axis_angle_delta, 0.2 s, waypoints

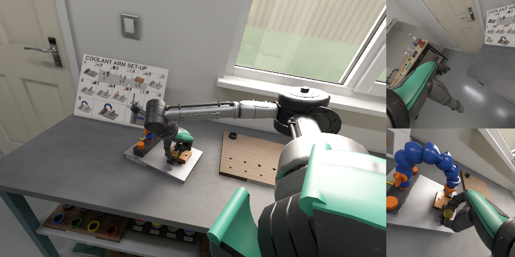R 421 -439 81, -1 -1 -100, -2 -100 1, 24, tips 15 25 124, 25 64 126, 6 66 125, -9 40 66, -21 39 60. L 555 -38 488, 0 0 -100, -100 0 0, 96, tips 15 12 123, 21 -106 124, 4 -106 125, -13 -107 122, -28 -104 102. Base. Head -53 26. Camera 136 -74 486, 45 -72 -53, -79 -60 15

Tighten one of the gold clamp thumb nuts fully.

right position: -0.1 0.0 0.0; rotation: 0.05 -0.04 -1.00 3.3; gripper: 2.2; thumb: 0.0 0.1 0.0; index: -0.1 -0.3 -0.1; middle: -0.1 -0.2 0.0; ring: 0.0 0.0 0.0; little: 0.0 0.0 0.0
left rotation: 0.99 -0.12 -0.09 0.1
base: 0.0 0.0 0.0
head: 0.8 -0.4
